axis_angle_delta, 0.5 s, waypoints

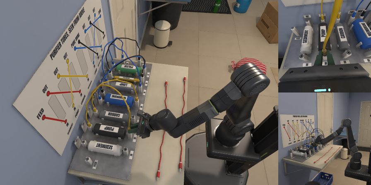R 636 172 104, 72 -1 -69, -1 -100 0, 14. Base. Camera 517 608 999, 11 -60 -79, -99 -17 0

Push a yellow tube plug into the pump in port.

position: 0.0 0.0 -2.8; rotation: -0.03 -0.41 0.91 0.4; gripper: 0.0
base: 0.0 0.1 0.0
